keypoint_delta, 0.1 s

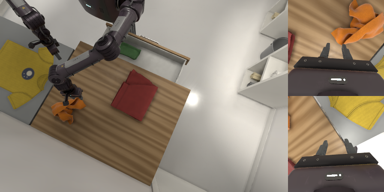R -562 1019 477, -7 98 -16, -58 9 81, 56. L -421 1055 197, -1 98 -17, -100 0 9, 40. Base. Camera 2011, 0 98 19, 100 0 0

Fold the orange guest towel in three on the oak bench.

R500500500 L500504496499501503499501501 B500500500
